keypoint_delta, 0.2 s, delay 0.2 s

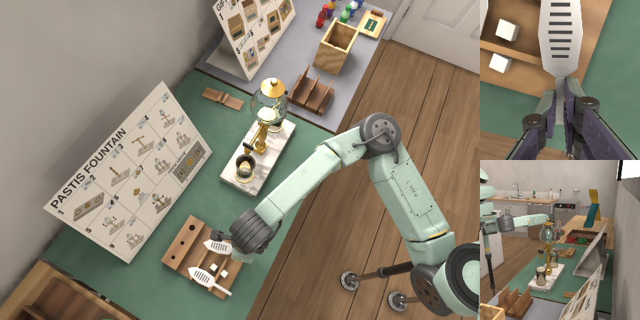R 44 907 162, -4 100 1, 21 0 98, 7. Base. Camera 961, 4 90 44, 100 -4 0

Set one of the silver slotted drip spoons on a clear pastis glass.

R503491510502500507499500494 B500500500
